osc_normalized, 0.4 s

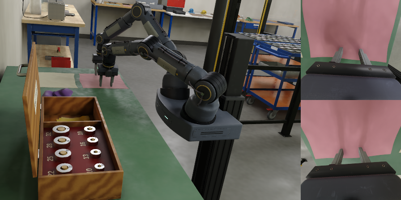R 392 -581 14, 0 0 -100, 100 -1 0, 49. L 394 -377 16, -1 -25 -97, -100 1 1, 50. Base. Camera 723 1292 616, -32 -87 -37, -95 30 12

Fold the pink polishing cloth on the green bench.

[0.000, 0.000, -0.014, 0.000, 0.000, 0.000, 0.17, 0.002, -0.001, -0.010, -0.002, -0.003, 0.000, 0.14, 0.000, 0.000, 0.000]
